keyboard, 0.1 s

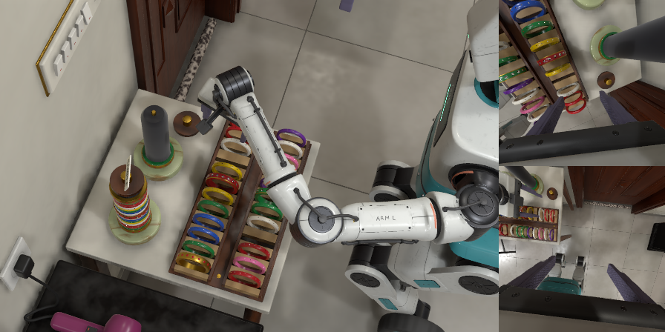R 284 1134 1013, 0 100 0, 34 0 94, 128. L 32 1415 828, -3 97 23, -86 -15 49, 87. Base. Camera 1531, 5 89 46, 100 -6 0

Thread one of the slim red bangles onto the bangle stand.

L> d8 f4 w2 i3 q2 l3
